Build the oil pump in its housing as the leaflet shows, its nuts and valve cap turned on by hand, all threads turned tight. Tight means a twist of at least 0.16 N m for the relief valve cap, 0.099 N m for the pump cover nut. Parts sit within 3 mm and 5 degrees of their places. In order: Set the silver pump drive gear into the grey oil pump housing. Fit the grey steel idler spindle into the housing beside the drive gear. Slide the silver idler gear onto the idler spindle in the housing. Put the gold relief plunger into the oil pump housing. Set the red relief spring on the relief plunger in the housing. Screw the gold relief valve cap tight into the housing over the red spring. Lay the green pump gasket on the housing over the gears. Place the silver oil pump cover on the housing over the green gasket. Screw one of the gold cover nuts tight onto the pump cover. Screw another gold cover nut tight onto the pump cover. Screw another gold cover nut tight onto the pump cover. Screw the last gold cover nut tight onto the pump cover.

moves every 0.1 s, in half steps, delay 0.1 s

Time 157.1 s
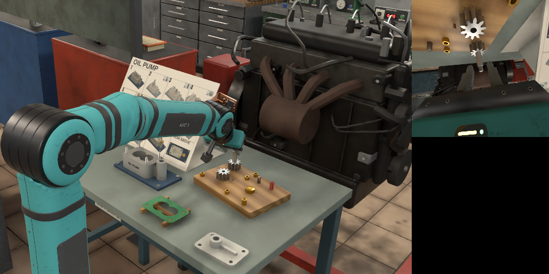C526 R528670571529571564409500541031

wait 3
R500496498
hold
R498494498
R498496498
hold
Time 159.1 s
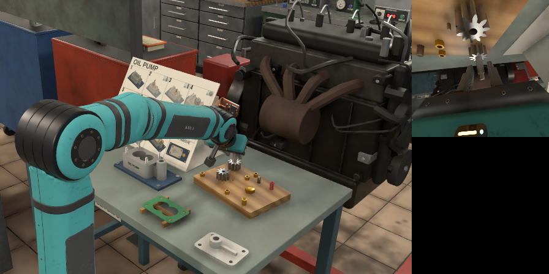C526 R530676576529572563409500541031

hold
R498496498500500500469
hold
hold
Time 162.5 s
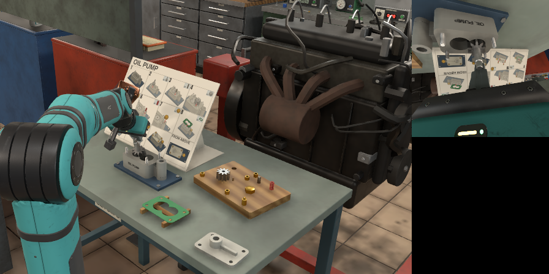C526 R455666581520572567404500528000

hold
hold
R499498496
R499502494502504498500
R497508491506508499500
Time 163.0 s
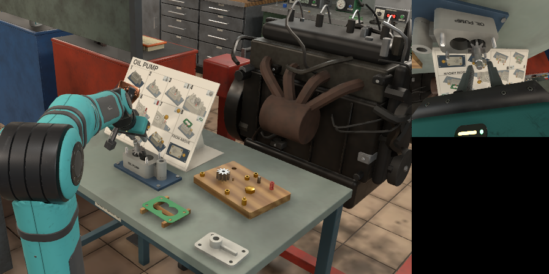C526 R455666581520572567404500528031

R496518487509512497500
R494522485510514498500
R494520485509514497500
R496514487507510497500
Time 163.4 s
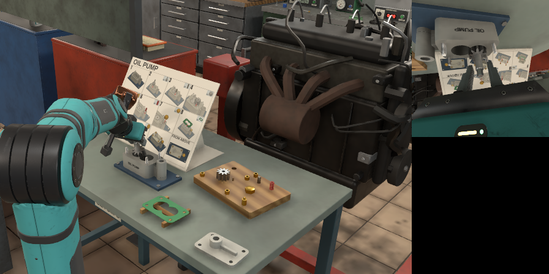C526 R454669579525569568406500535031

R497506491504506499500
hold
hold
R500498498500500500469
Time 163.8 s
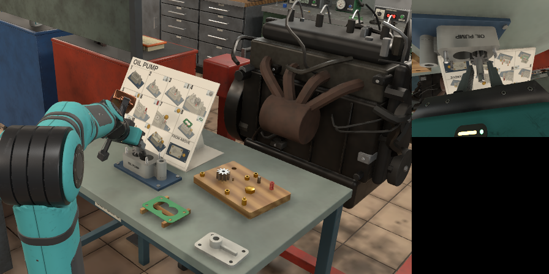C526 R454671578528567569408500538031

hold
hold
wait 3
R500490498
R500484498498500500500
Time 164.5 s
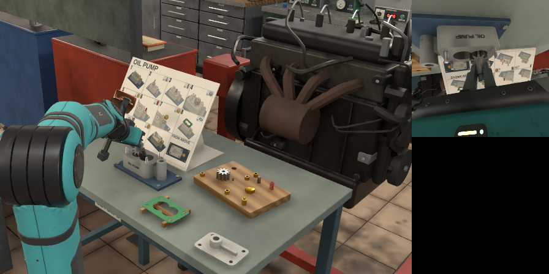C526 R454671578529567569408500538014

R502478500491498503500
R502476502483496507500
R503480507474492512500
R503484507468490513500
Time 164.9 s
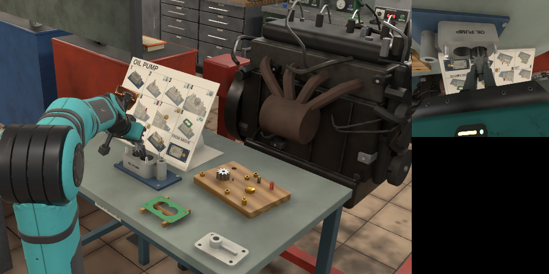C526 R455668578526572564407500537014

R503490509464490513500
R503492507464490513500
R501494506468490511500
R501494504472492510500
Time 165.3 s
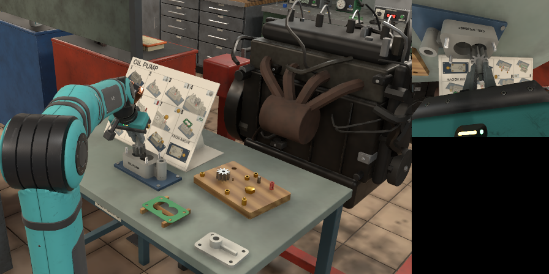C526 R455667580517586549405500531014

hold
R500496500491498503500
hold
hold
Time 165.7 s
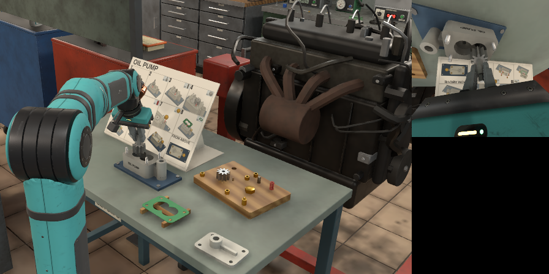C526 R455667581512591540404500529014

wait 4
R500502498
R500508498
R501514496
R499516496
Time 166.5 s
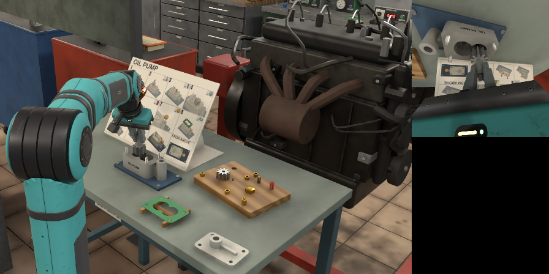C526 R455668581512591541404500529014

R499522496
R498528498
R500528498
R500524498
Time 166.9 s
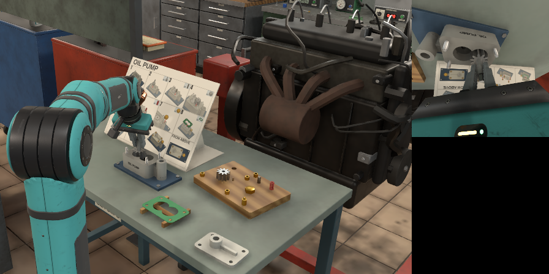C526 R455673581512591541404500529014

hold
hold
hold
R501498496500500500510
